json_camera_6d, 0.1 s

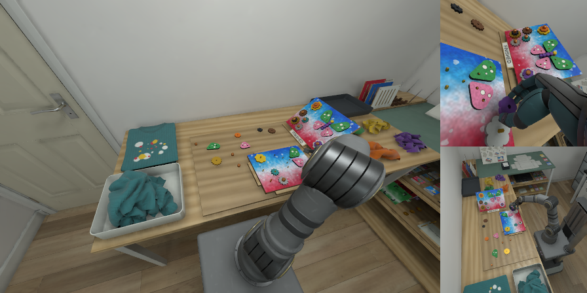R 433 64 686, 0 69 72, 49 -63 60, 29, tips 12 17 104, 18 59 105, 3 59 105. Base. Camera 622, 0 -69 -72
{"arm": {"position": [0.433, 0.064, 0.686], "rotation": [-0.869, -0.356, 0.343, 0.494, -0.625, 0.604], "gripper": 0.029, "thumb": [0.012, 0.017, 0.104], "index": [0.018, 0.059, 0.105], "middle": [0.003, 0.059, 0.105]}, "base": [0.000, 0.000, 0.000]}

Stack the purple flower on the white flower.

{"arm": {"position": [0.440, 0.093, 0.669], "rotation": [-0.923, -0.278, 0.268, 0.386, -0.665, 0.640], "gripper": 0.015, "thumb": [0.014, 0.036, 0.099], "index": [0.017, 0.047, 0.102], "middle": [0.004, 0.053, 0.103]}, "base": [0.000, 0.000, 0.000]}
